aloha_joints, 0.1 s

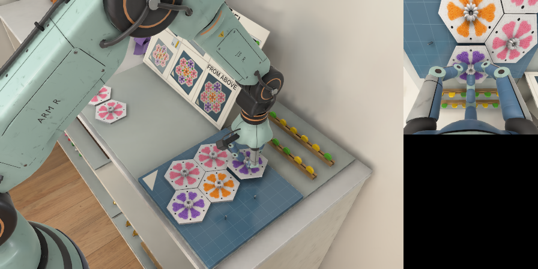R joints 3 40 96 1 37 -65, 517 -31 63, 1 1 -100, 50 87 1, 15, tips 0 -15 146, 13 8 147, -14 8 146. Torso joints 291. Base. Camera 74 -425 776, 41 54 -73, 79 -61 -1
[0.060, 0.696, 1.680, 0.023, 0.642, -1.127, 0.11, 0.000, -0.015, 0.146, 0.013, 0.008, 0.147, -0.014, 0.008, 0.146, 0.291, 0.000, 0.000, 0.000]

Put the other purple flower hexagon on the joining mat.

[0.064, 0.704, 1.683, 0.042, 0.630, -1.147, 0.00, 0.000, -0.005, 0.141, 0.000, 0.000, 0.139, -0.001, 0.001, 0.139, 0.291, 0.000, 0.000, 0.000]
